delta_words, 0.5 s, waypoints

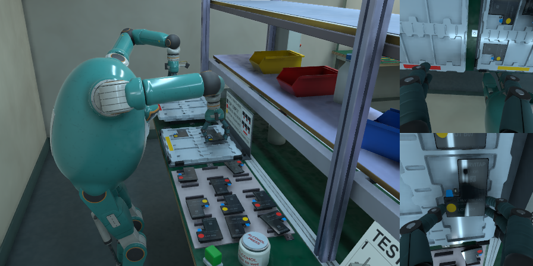R 87 668 1457, 11 99 -5, 97 -10 24, 70, tips 0 -46 145, 12 42 147, -12 41 147. L -127 498 1678, 0 100 1, 23 1 -97, 126, tips 0 75 145, 12 -74 147, -12 -74 147. Base. Camera 709, 1 40 91, 100 -1 0

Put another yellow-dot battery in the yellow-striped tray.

R down 12 away 6 tipaway 1 close 15t500510499i500492499m500492499 L away 1t500500501i500500500m500501500 B499500500
